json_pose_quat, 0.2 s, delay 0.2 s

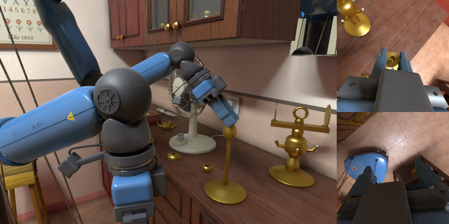R 384 -355 114, 8 -7 -99, 3 -100 7, 94. L 628 -91 223, 56 -37 -74, -55 -83 0, 28. Base. Camera 392 -633 389, 12 96 -25, 99 -12 0
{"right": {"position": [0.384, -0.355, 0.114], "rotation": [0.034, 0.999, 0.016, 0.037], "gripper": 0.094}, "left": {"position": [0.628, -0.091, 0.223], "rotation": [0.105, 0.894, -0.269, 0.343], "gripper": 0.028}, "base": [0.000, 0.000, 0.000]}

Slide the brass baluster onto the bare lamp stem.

{"right": {"position": [0.383, -0.355, 0.114]}, "left": {"position": [0.628, -0.091, 0.185], "rotation": [0.105, 0.894, -0.269, 0.344], "gripper": 0.000}}
